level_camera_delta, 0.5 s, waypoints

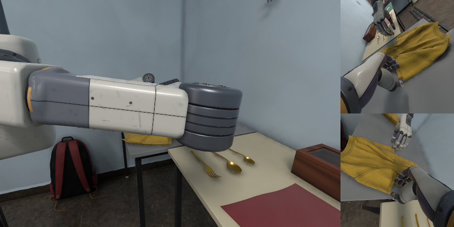R -7 297 686, 0 100 3, 8 -3 100, 31, tips 15 24 124, 21 70 125, 4 70 125, -12 70 122, -28 73 109. L -82 316 929, 4 100 -7, -50 8 86, 38, tips 15 -21 124, 21 -73 126, 4 -73 125, -13 -74 121, -27 -76 109. Camera 1142, 0 31 95, 100 0 0

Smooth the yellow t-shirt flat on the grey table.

R487549500501482500501t500500500i500501499m500500500r500500500l500500500 L500529498503501501501t500500500i500500499m500500500r500500500l500500500
